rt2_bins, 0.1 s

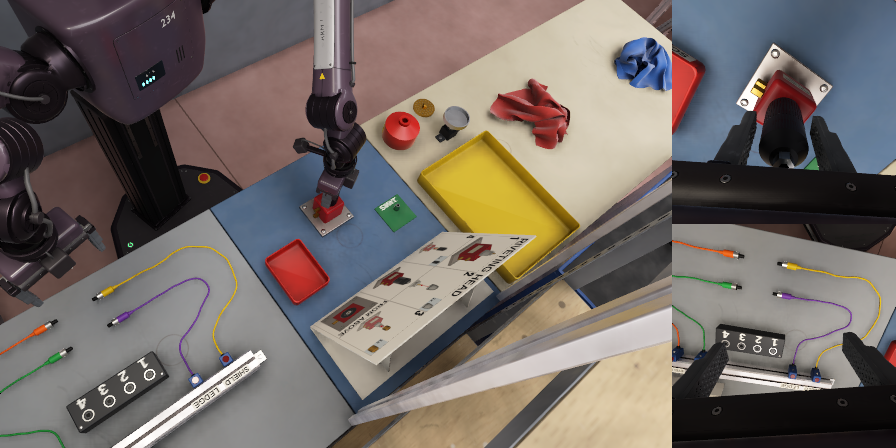R 328 -394 300, 0 0 -100, 0 100 0, 110. L 512 102 104, 0 0 -100, -24 97 0, 51. Base. Camera 745 -398 1061, -16 41 -90, 79 60 13

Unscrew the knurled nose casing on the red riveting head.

0 128 128 128 128 128 128 0 128 128 128 128 129 128 229 128 128 128
